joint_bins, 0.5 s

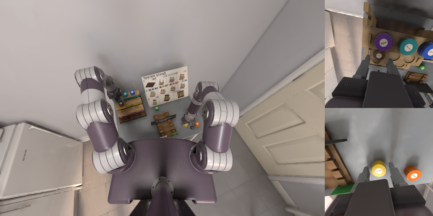R joints 3 48 54 78 9 0 -32, 366 -205 25, 0 0 -100, 34 -94 0, 58. L joints 21 54 17 72 0 36 -1, 510 360 170, 0 0 -100, 34 -94 0, 49. Torso joints 858. Base. Head 0 60. Camera 10 1 917, 50 0 -87, 0 -100 0

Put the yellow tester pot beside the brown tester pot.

128 130 125 130 128 127 128 93 129 126 129 131 128 126 123 169 128 128 128 128 128 128
